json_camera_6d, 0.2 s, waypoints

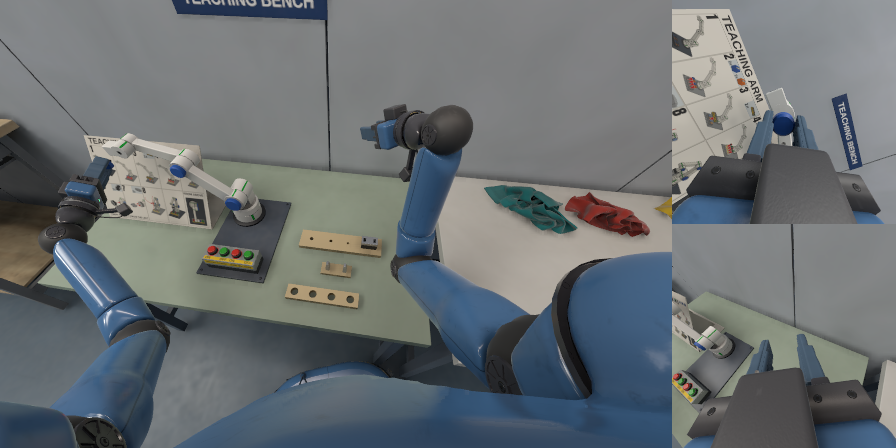R 90 -227 572, -39 -35 85, 88 -41 24, 36. L -645 -159 654, -8 -87 49, 50 -46 -74, 30. Base. Camera 1507, 0 -60 -80
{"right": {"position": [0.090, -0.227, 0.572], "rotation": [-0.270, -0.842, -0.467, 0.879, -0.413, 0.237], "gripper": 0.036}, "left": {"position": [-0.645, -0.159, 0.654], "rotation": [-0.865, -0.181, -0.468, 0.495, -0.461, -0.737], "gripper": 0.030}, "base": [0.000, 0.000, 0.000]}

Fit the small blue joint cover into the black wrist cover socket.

{"right": {"position": [0.090, -0.227, 0.572], "rotation": [-0.270, -0.842, -0.467, 0.879, -0.413, 0.238], "gripper": 0.036}, "left": {"position": [-0.642, -0.167, 0.661], "rotation": [-0.863, -0.191, -0.467, 0.499, -0.462, -0.733], "gripper": 0.000}, "base": [0.000, 0.000, 0.000]}
